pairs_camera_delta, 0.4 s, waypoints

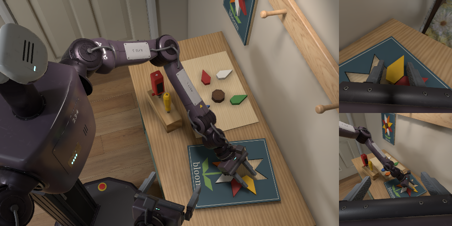R 12 176 891, 39 -53 76, 92 21 -33, 110. L 295 244 1338, 65 73 22, -63 68 -38, 49. Base. Camera 1340, -4 -52 -86

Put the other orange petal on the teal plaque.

R: position x=+0 y=-1 z=+0 rotation rx=-0.1 ry=+0.0 rz=+0.0 | L: position x=-37 y=-70 z=-4 rotation rx=+1.3 ry=-12.4 rz=-13.4 grip=+7 | base forward=+0 left=+0 turn_left=+0.0
